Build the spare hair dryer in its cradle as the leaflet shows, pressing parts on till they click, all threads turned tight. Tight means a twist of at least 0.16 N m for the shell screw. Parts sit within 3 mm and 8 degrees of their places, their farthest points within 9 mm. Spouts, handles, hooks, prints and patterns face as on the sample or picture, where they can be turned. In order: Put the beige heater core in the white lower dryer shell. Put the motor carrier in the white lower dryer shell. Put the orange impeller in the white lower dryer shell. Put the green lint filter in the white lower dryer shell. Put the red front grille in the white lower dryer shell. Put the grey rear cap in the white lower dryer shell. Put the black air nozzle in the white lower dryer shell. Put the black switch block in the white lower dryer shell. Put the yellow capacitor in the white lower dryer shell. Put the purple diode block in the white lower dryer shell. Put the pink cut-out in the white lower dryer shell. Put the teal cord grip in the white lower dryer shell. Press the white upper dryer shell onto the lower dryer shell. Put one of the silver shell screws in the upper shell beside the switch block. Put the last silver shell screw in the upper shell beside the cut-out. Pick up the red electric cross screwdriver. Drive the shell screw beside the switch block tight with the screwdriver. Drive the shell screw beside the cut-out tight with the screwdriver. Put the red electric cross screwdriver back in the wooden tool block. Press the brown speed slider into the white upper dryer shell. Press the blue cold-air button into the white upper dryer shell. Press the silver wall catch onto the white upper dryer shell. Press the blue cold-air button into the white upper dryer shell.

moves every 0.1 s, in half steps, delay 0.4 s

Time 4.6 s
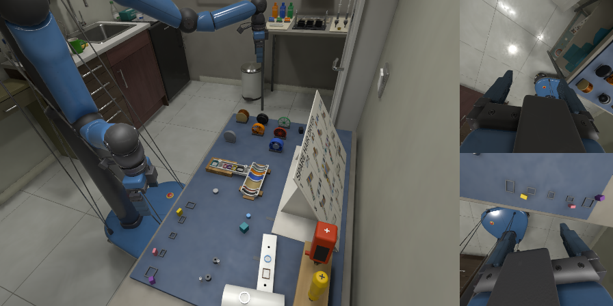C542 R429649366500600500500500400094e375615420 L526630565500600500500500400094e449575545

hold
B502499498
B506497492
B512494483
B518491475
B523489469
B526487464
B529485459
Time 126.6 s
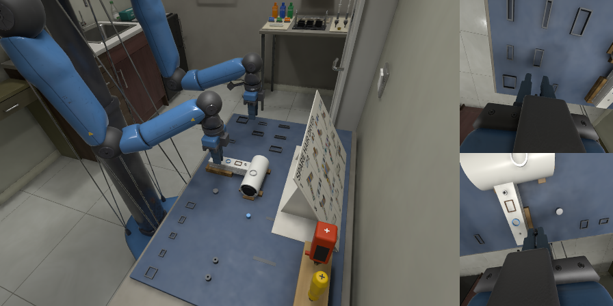C542 R478656413500600499464499407008e402614393 L513656475500600500464500407022e436615490

hold
R500500500
hold
hold
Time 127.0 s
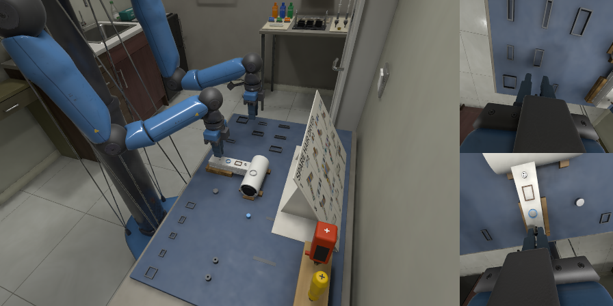C542 R478661423500600499464499407008e404614396 L513656476500600500464500407022e436615490

hold
hold
hold
hold
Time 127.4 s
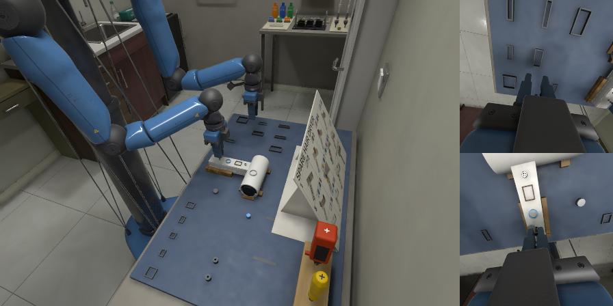C542 R478661423500600500464500407008e404614396 L513656475500600500464500407022e436615490

R500502500
R500506500500500502500
R500508500
R500510500
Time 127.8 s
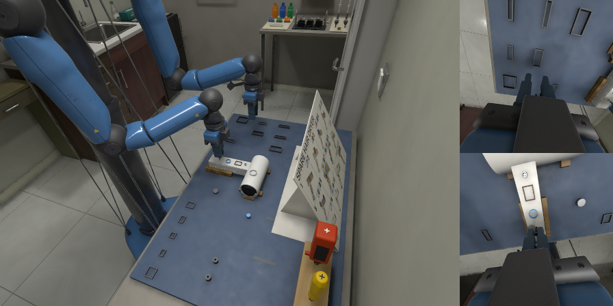C542 R478661423500600500464500407008e404614396 L513656475500600500464500407022e436615490

R500510500
R500508500
R500504500
hold
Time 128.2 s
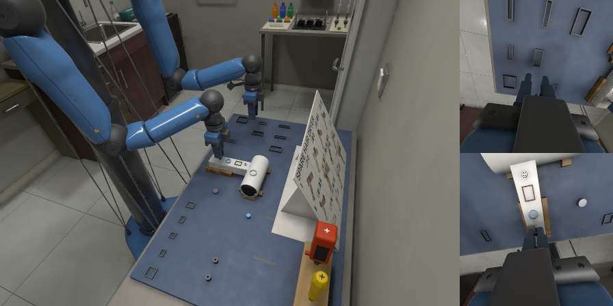C542 R478662423499600500464500407008e404614396 L513656476500600500464500407022e436615490

hold
R500504500
R500508500
R500510500
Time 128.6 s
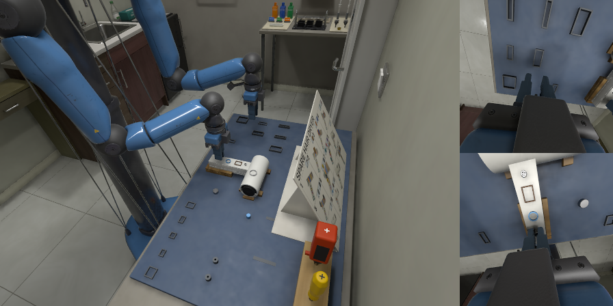C542 R478664423499600500464500407008e404614396 L513656475500600500464500407022e436615490

R500508500500500500507
R498504500
R498502500
R500500500
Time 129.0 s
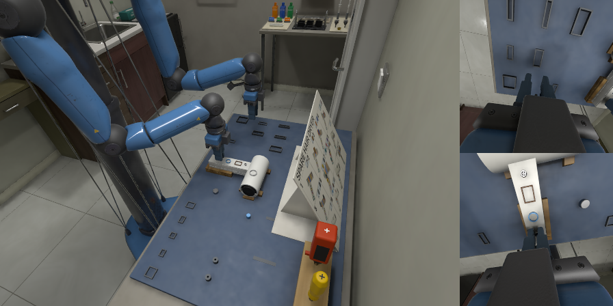C542 R478665423499600500464500407008e404614396 L513656475500600500464500407022e436615490

R501496498
R503480489500500498500
R506462474499500496500
R516454438498500492500
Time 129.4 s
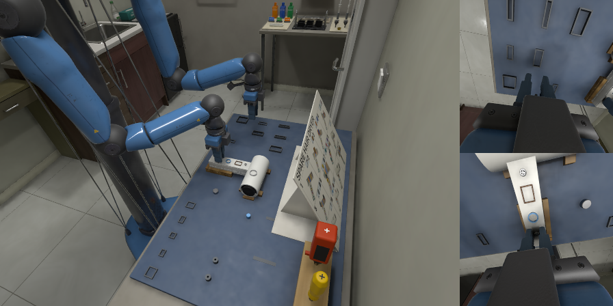C542 R478666423499600500464500407015e403614396 L513656475500600500464500407022e436615490

R527454407496500491540
R533456391496500491540
R534458385495500489540
R534458385495500489540
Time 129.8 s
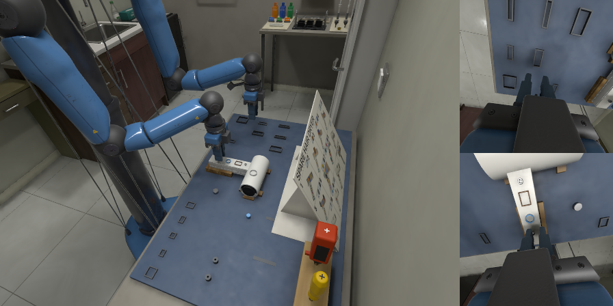C542 R479660419501600500464500407015e403614395 L513656476500600500464500407022e436615490

R534458387493500489538
R534460387493500489500
R532458385495500487500
R534458385495500487500
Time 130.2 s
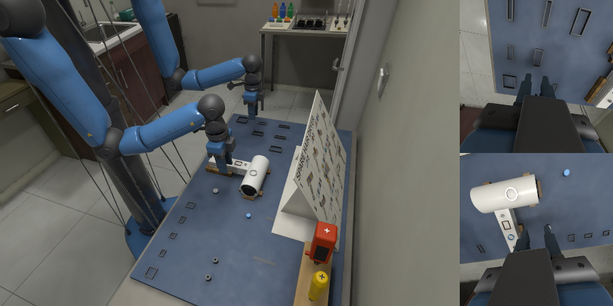C542 R486651395509600497464501407039e404614392 L513656475500600500464500407022e436615490

R536458386493500489500
R539458388493500489500
R545458390495500489500
R555456396495500489500
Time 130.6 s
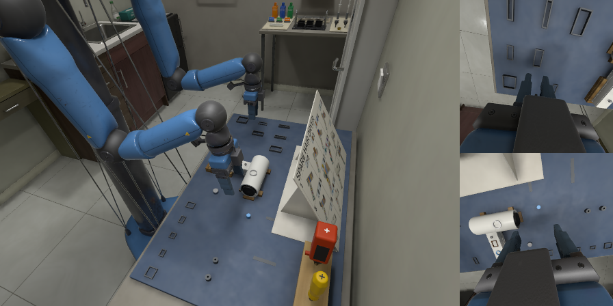C542 R494642369518598494464501407070e409613388 L513656476500600500464500407022e436615490

R565454404493500487500
R581454417493500487500
R593456432495500487500
R593460451495500487500
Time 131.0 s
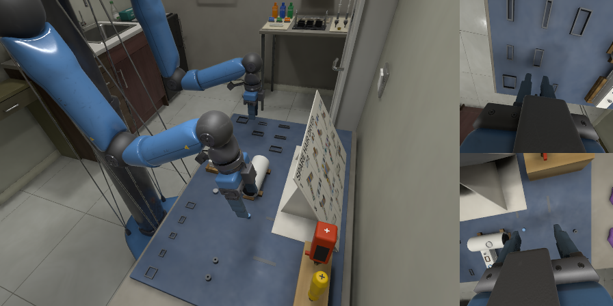C542 R503632345526596491465501406070e419610379 L513656475500600500464500407022e436615490

R586468465496500491500
R567480478496500493500
R542492488496500493500
R520498497
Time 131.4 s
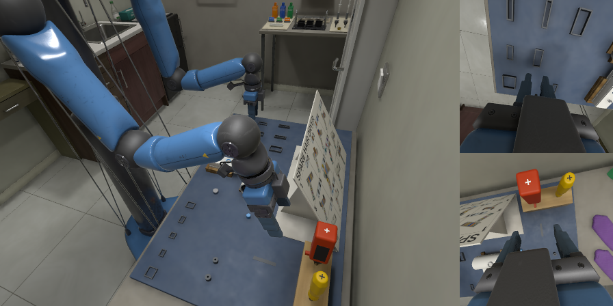C542 R522623327535593487465501406070e433601369 L513656475500600500464500407022e436615490

R506498501
hold
hold
hold
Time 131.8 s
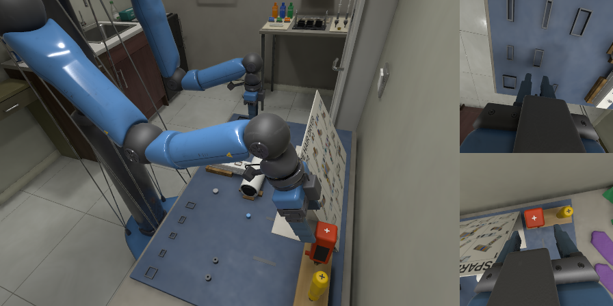C542 R534619323540591485465500406070e443593365 L513656475500600500464500407022e436615490

R508514498502502500500
R515530494
R520542491
R524554490
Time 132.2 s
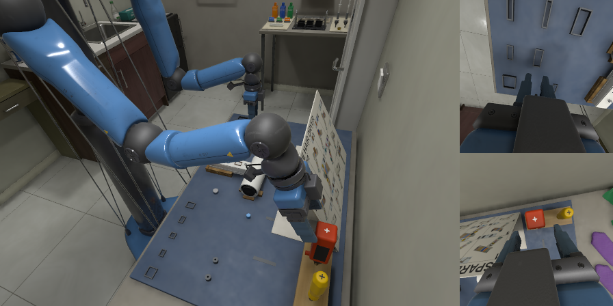C542 R534619323540590485465500406070e443593365 L513656475500600500464500407022e436615490

R526564489
R528564489
R521542493
R508520498500500498464
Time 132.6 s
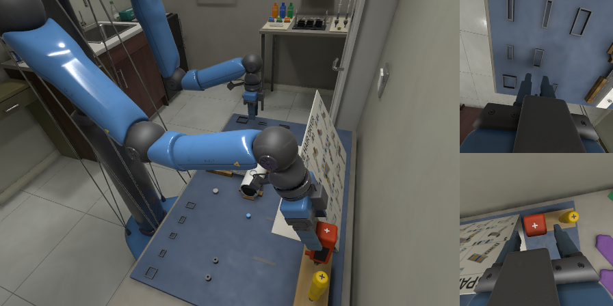C542 R538627321540590486464501407070e444592364 L513656475500600500464500407022e436615490

hold
R498500500
hold
hold
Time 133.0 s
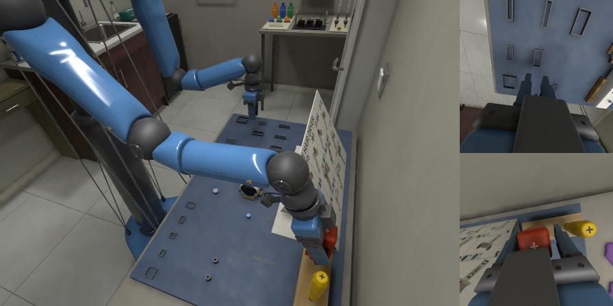C542 R543638319540590486464501407070e448589363 L513656475500600500464500407022e436615490

hold
hold
hold
R500494500
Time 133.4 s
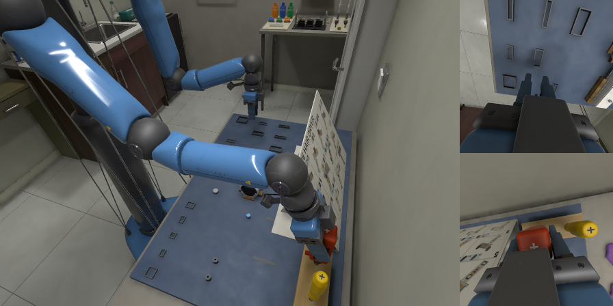C542 R543639319541590485464501407046e447589363 L513656476500600500464500407022e436615490

R500470500
R500438500
R500414500
R498402500
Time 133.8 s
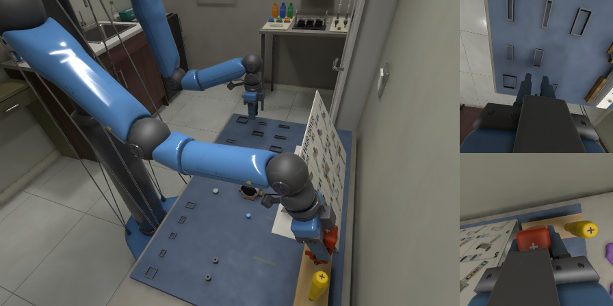C542 R543639319541590485464501407046e447589363 L513656475500600500464500407022e436615490

R492400502
R485406506
R459424516500498500500
R429444530500494502500
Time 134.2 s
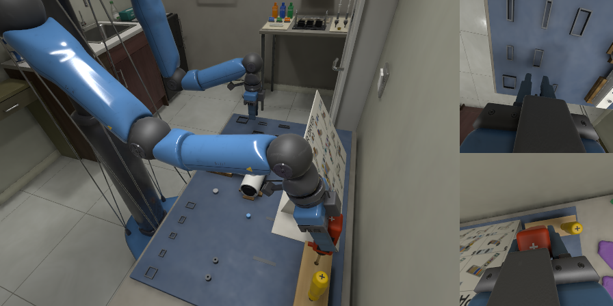C542 R543625319540590486464501407046e448588362 L513656475500600500464500407022e436615490

R405474540500490502500
R394500548500488500500
R398514564500488500500
R410516578500488502500
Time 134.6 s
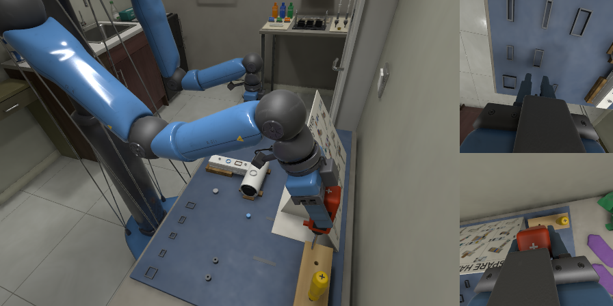C542 R537607322541590486465501406046e449587362 L513656475500600500464500407022e436615490

R431518595500488502500
R450518609500488502500
R469516617500490502500
R482516622500490502500
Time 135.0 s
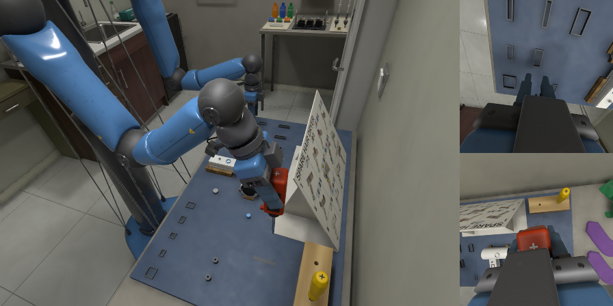C542 R515607334542590489473501404046e435600368 L513656475500600500464500407022e436615490

R491516622500490500500
R494514621500490500500
R497514622502488500500
R499512622502488500500
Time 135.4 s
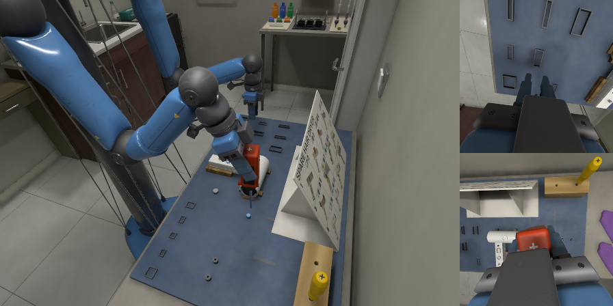C542 R505611357541591492481500402046e423608379 L513656475500600500464500407022e436615490

R496514620500490500500
R498516618500490500500
R499520605502490500500
R498526585502492500500
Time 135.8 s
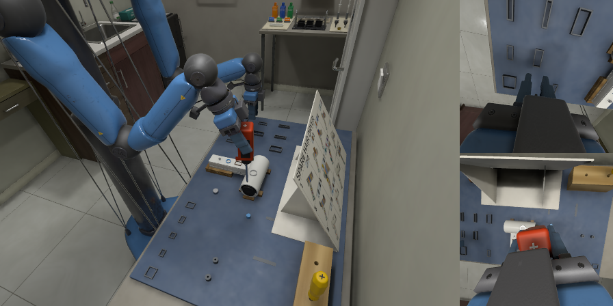C542 R504614384542591496489500401046e418611389 L513656475500600500464500407022e436615490

R497528554
R498526525500498500500
R498516509
hold
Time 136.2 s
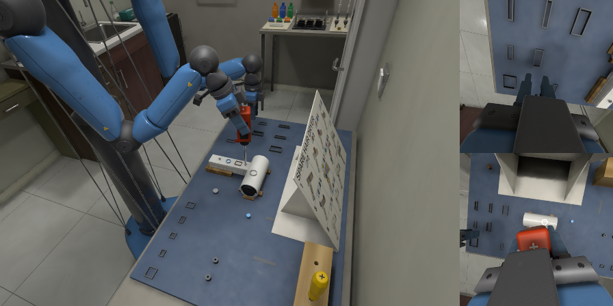C542 R504619409542591498496500400046e415611396 L513656476500600500464500407022e436615490

hold
hold
hold
hold
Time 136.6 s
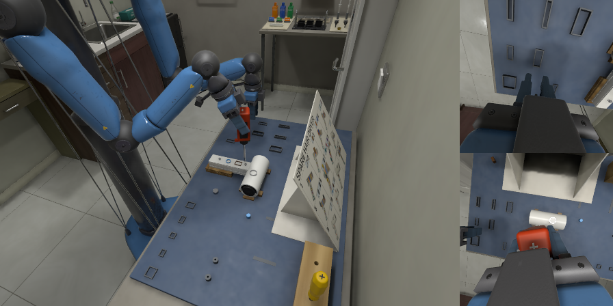C542 R503624414542591499498500400046e413612397 L513656475500600500464500407022e436615490

hold
R502504500501500498500
R502508500
R500510498
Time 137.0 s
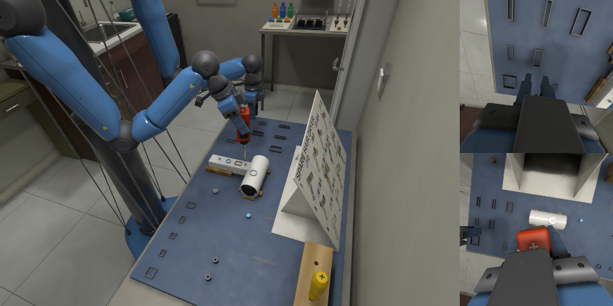C542 R503624414542591499498500400046e413612397 L513656476500600500464500407022e436615490

R498512499
R498512500
R500508500
R500510500
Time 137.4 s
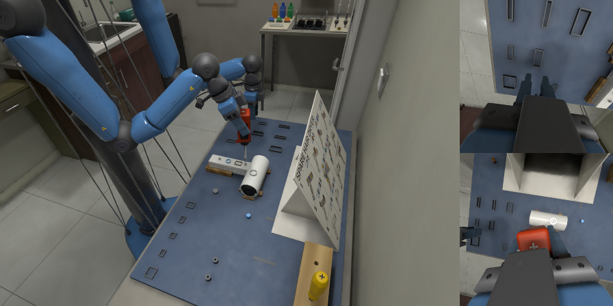C542 R504625414543590500498501400046e412612397 L513656475500600500464500407022e436615490

R500512500
hold
hold
R502512500
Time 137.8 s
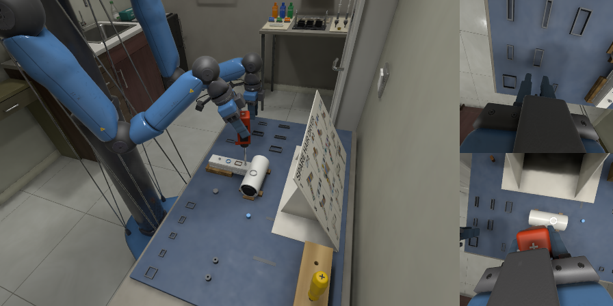C542 R504627414543590499498501400046e411612396 L513656476500600500464500407022e436615490

hold
hold
hold
R502512500
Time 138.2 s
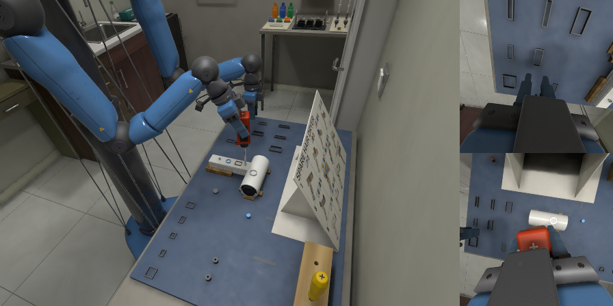C542 R503627414543590499498500400046e411613396 L513656476500600500464500407022e436615490

hold
R502512500
hold
hold
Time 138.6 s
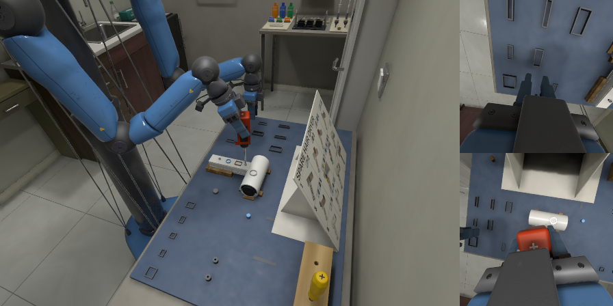C542 R504627414543590499498500400046e411613396 L513656476500600500464500407022e436615490

R502512500
hold
hold
R500512500
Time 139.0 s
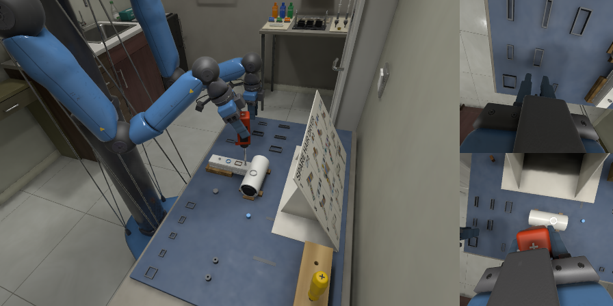C542 R504627414543590499498500400046e411613396 L513656476500600500464500407022e436615490

hold
R502512500
R502512500
hold
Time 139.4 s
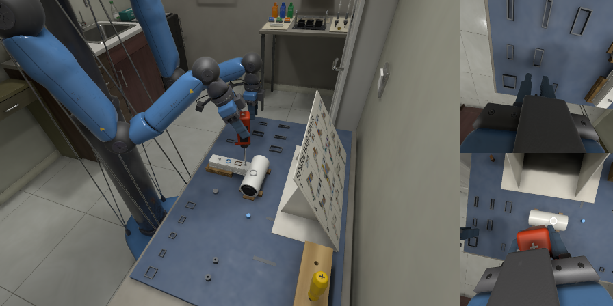C542 R504627414543590499498500400046e411613396 L513656476500600500464500407022e436615490

hold
R502512500
hold
R500512500
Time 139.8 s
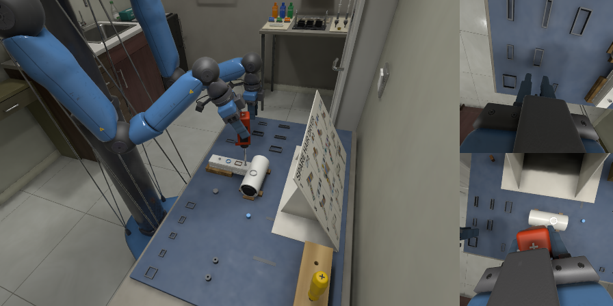C542 R504628414543590499498500400046e410613396 L513656476500600500464500407022e436615490

hold
R502514500
hold
hold
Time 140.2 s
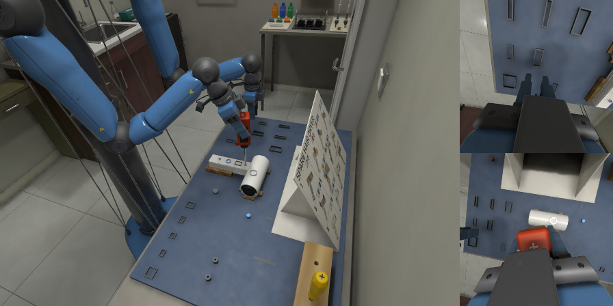C542 R504628414543590499498500400046e410613396 L513656476500600500464500407022e436615490

hold
hold
hold
hold
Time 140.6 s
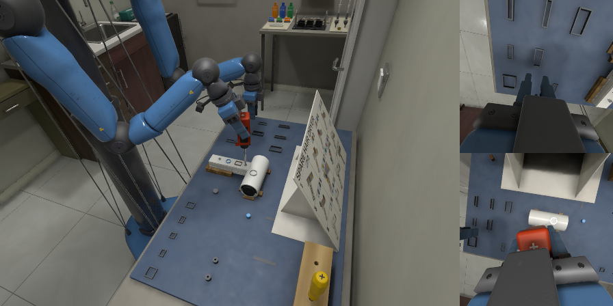C542 R504628414543590499498500400046e410613396 L513656476500600500464500407022e436615490

hold
R502514500
hold
hold
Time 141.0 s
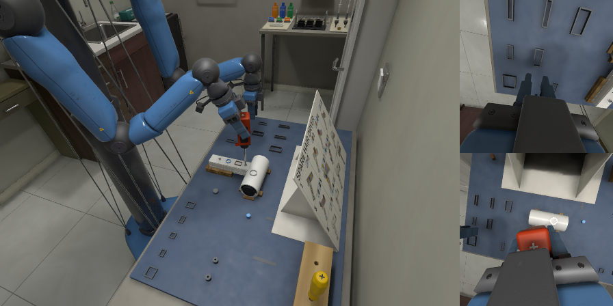C542 R504628414543590500500500400046e410613396 L513656476500600500464500407022e436615490

R501508498
R501502498502502501500
R502500500502492501500
R500498502502482500500
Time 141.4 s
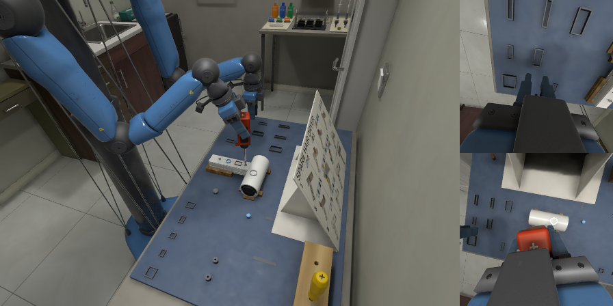C542 R504628414543590500500500400046e410613396 L513656476500600500464500407022e436615490

R499494502500486498500
R498490500
R500484500
R497482503
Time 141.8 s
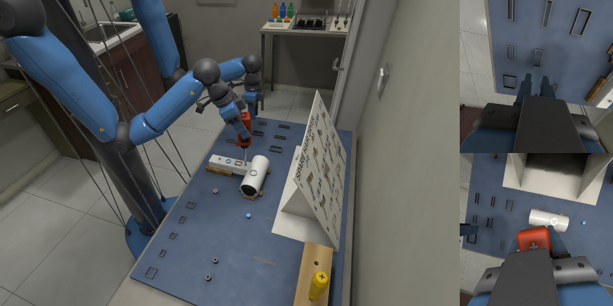C542 R504628414542591502504501400046e410613396 L513656475500600500464500407022e436615490

R482484509
R465484515
R438480523
R417476532
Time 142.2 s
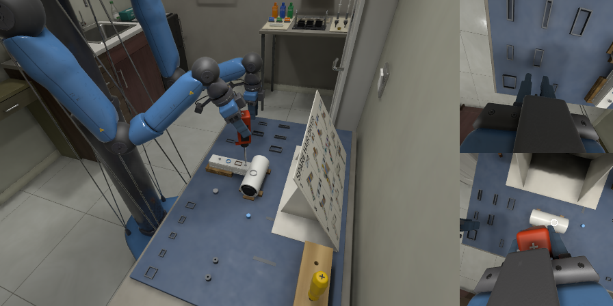C542 R504626414543590504509500400046e411613396 L513656475500600500464500407022e436615490

R415482533
R429494528
R455510519
R480518509
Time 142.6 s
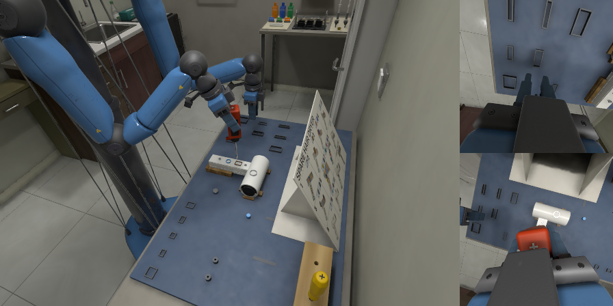C542 R494622418543590504508500400046e406614396 L513656475500600500464500407022e436615490

R492512502
hold
hold
hold
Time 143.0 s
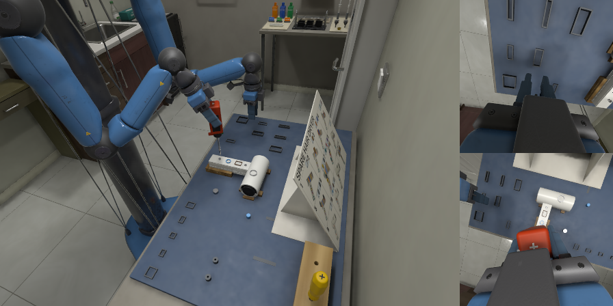C542 R480622424543590504509500400046e396615394 L513656476500600500464500407022e436615490

hold
hold
hold
R500504500
